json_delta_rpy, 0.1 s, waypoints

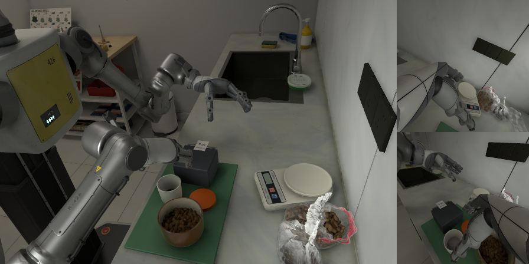R 457 -82 179, -20 45 -87, 93 37 -3, 104, tips 9 -10 133, 25 112 135, 7 113 135, -11 113 131. L 624 87 237, 42 -72 -56, -87 -49 -2, 104, tips 9 10 133, 25 -112 135, 7 -113 135, -11 -113 131. Base. Camera 703 -651 686, -20 80 -57, 98 17 -10

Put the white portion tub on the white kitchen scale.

{"right": {"position": {"x": -3.5, "y": 12.3, "z": 1.7}, "rotation": {"roll": 0.8, "pitch": -0.9, "yaw": 2.3}, "index": {"index_x": 0.0, "index_y": -0.1, "index_z": 0.0}, "middle": {"middle_x": 0.0, "middle_y": -0.1, "middle_z": 0.0}, "ring": {"ring_x": 0.0, "ring_y": -0.1, "ring_z": 0.0}}, "left": {"position": {"x": -0.3, "y": -0.5, "z": -0.1}, "rotation": {"roll": -0.1, "pitch": -0.1, "yaw": 0.0}}, "base": {"forward": 0.0, "left": -0.8, "turn_left": 0.0}}
